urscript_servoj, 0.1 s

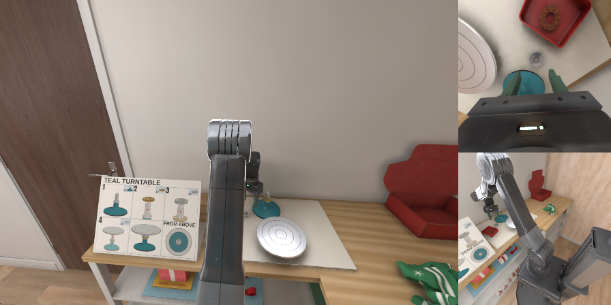R joints 11 42 73 0 65 38, 595 -174 988, 0 0 -100, 76 65 0, 58. Torso joints 478. Base. Camera -76 -10 1554, 91 -9 -41, -10 -100 0
servoj([0.1965, 0.7387, 1.2682, -0.0027, 1.1368, 0.6680])
rq_move(120)
set_torso([0.478])
set_base([0.000, 0.000, 0.0000])

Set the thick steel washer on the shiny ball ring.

servoj([0.1755, 0.7544, 1.3148, -0.0003, 1.0736, 0.6876])
set_base([0.000, 0.000, 0.0003])
